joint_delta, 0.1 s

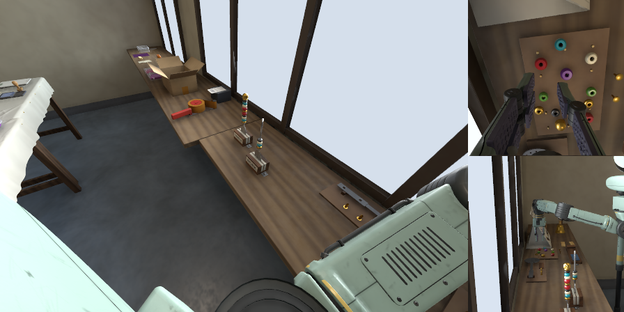R joints 28 107 96 74 71 90 -153, 477 -551 882, 0 1 -100, -79 61 1, 30. Torso joints 602. Base. Camera 228 41 1337, 64 36 -68, 49 -87 0

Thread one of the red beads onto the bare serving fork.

R522478518481518478500500 B500500500
